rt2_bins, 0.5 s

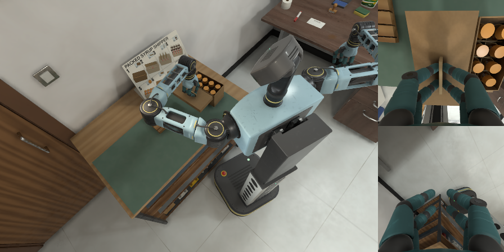R 189 -647 169, 0 0 -100, -95 32 0, 20, tips 19 -18 131, 19 18 131, -19 18 131, -19 -18 131. L 452 162 187, -1 1 -100, 36 -93 -1, 0, tips 19 8 130, 19 -8 131, -19 -8 131, -19 8 131. Base. Camera -236 411 1148, 46 -12 -88, -46 -88 -12

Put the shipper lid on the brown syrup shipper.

0 128 128 128 128 128 128 209 128 128 128 128 128 128 128 128 128 128 128 128 152 77 131 128 127 131 255 128 128 128 128 128 128 128 128 128 128 128 128 128 128 128
